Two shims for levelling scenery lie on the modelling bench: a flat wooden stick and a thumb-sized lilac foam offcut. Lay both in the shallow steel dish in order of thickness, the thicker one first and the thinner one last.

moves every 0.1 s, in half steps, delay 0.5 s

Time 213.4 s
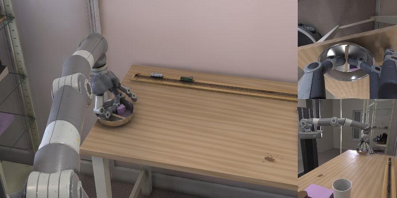C534 R460777638517598489554500584005t500482658i530614666m500511660r470611667e443695548

R500466500r500504497
R499440498t500492500i500505496m500508500
R499418498t500486501i500505496m500514500
R501406497
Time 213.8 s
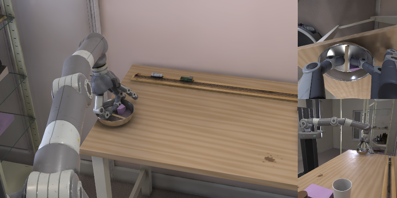C534 R460777638517598489554500584012t500481658i530616664m500516660r470620661e443695548

R502408499502500499500t500492500
R501418497
R499432498502500499500
R500456500
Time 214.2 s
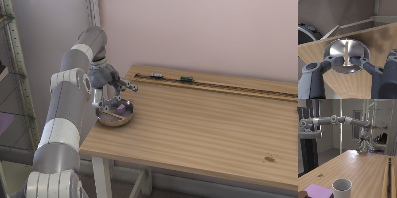C534 R460765638517598489553500585025t500475658i530623658m500523660r470625657e442688547

hold
R501498497
hold
hold
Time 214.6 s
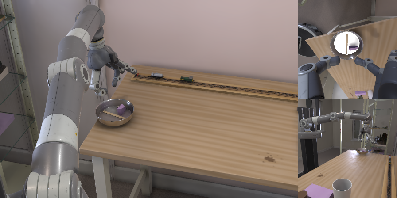C534 R460747638518598491553498585040t500468658i530623658m500530660r470625657e442679545

hold
hold
hold
R500500500
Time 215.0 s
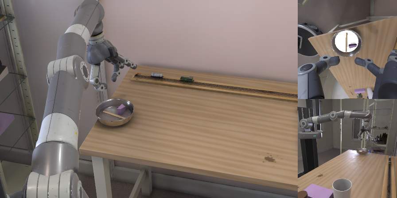C534 R460744638518598491553498585040t500467658i530623658m500531660r470625657e442679545

hold
hold
hold
hold
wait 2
